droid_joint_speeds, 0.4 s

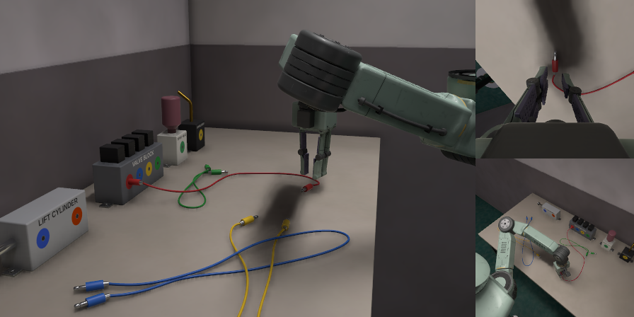R joints -45 109 77 131 67 87 25, 535 -145 49, 0 0 -100, 92 -38 0, 26. Torso joints 578. Base. Camera 408 936 380, 26 -93 -28, -96 -27 0

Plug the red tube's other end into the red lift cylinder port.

[0.01, -0.02, 0.06, 0.01, 0.05, -0.02, 0.00, 0.79, 0.000, 0.000, 0.000, 0.000]
